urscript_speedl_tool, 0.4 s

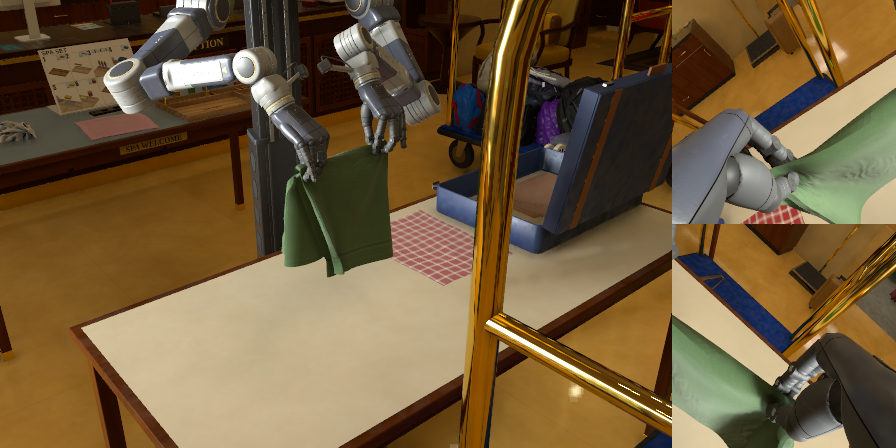R -53 501 1293, 6 100 7, 78 0 -62, 3, tips 16 31 124, 22 49 125, 6 49 125, -13 48 122, -27 84 110. L 78 501 1423, -7 100 -4, -62 -1 78, 3, tips 17 -39 123, 23 -55 127, 4 -60 123, -13 -51 122, -28 -87 110. Base. Camera 866, -1 43 90, 100 2 0

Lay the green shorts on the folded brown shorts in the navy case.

speedl(in_tool([0.001, 0.001, 0.000, 0.00, 0.00, 0.00]), a=5) # right
rq_move(255) # right
set_thumb([0.000, 0.000, 0.000]) # right
set_index([0.000, 0.000, 0.000]) # right
set_middle([0.000, 0.000, 0.000]) # right
set_ring([0.000, 0.000, 0.000]) # right
set_little([0.000, 0.000, 0.000]) # right
speedl(in_tool([0.000, -0.001, 0.000, 0.00, 0.00, 0.00]), a=5) # left
rq_move(255) # left
set_thumb([0.000, 0.000, 0.000]) # left
set_index([0.000, 0.000, 0.000]) # left
set_middle([0.000, 0.000, 0.000]) # left
set_ring([0.000, 0.000, 0.000]) # left
set_little([0.000, 0.000, 0.000]) # left
set_base([-0.111, 0.281, 0.136])
